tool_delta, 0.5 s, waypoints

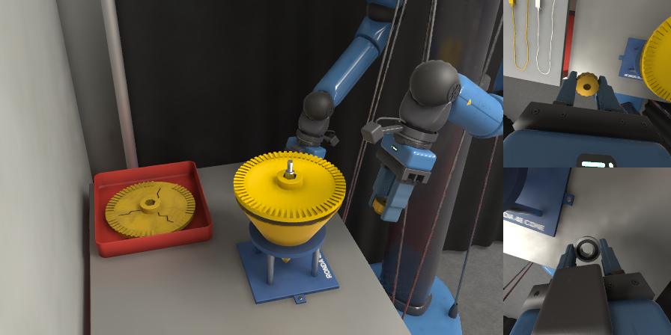R 113 849 1160, -24 95 -21, -69 -1 72, 46. L 228 584 735, -27 94 -21, -24 15 96, 37. Base. Camera 941, 0 56 83, 100 0 0

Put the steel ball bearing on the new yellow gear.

R597509329489501506490 L500500500500500500490 B500500500
